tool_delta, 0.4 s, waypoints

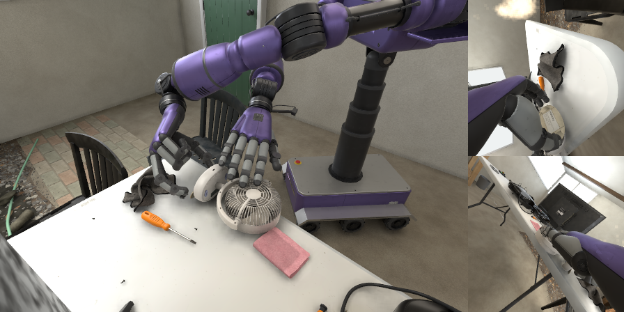R 52 578 682, -21 91 -35, -13 -38 -92, 51, tips 97 182 130, 47 251 169, 8 267 179, -31 253 170, -70 215 149. L -130 515 601, 68 56 -48, 61 -7 79, 109, tips 26 -15 218, 41 -149 219, 11 -150 219, -17 -70 115, -37 -68 104. Camera 566, -1 58 81, 100 2 0

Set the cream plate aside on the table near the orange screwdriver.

R495488513511498500485t500500500i499482518m500499502l500499501 L500499506500500500501t500500500i500500500m500500500r500500500l500500500
